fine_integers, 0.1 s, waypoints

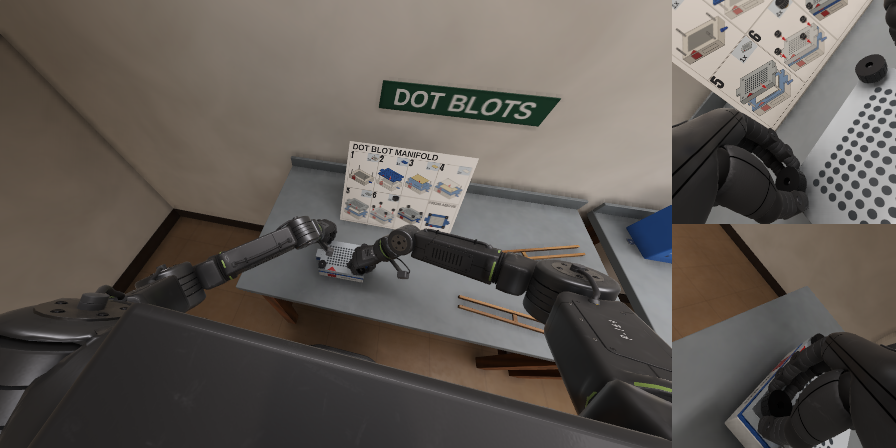R 401 -2 79, 1 -1 -100, -23 97 -1, 20, tips 13 22 105, 20 53 106, 5 56 106, -8 34 55, -18 33 50. L 483 124 80, -1 -1 -100, -95 30 0, 19, tips 12 -23 105, 20 -53 106, 5 -56 106, -8 -33 56, -18 -33 50. Base. Camera 123 16 748, 54 12 -83, 22 -98 0
40060,-219,7868,-3626,31145,-91,2013,1321,2183,10475,2019,5341,10566,524,5570,10554,-789,3382,5490,-1819,3318,4963,48325,12427,7960,18580,-25238,21,1875,1228,-2307,10516,1996,-5305,10600,504,-5579,10607,-788,-3349,5560,-1803,-3286,4973,0,0,0

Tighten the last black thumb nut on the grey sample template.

40111,-207,7935,-3738,31175,-51,1565,1310,2707,10317,1995,5174,10530,509,5365,10460,-789,3382,5499,-1805,3272,4914,48298,12450,7904,18776,-25175,-13,375,1255,-2540,10422,2008,-5000,10516,547,-5529,10521,-788,-3351,5574,-1791,-3288,4921,-6,18,11
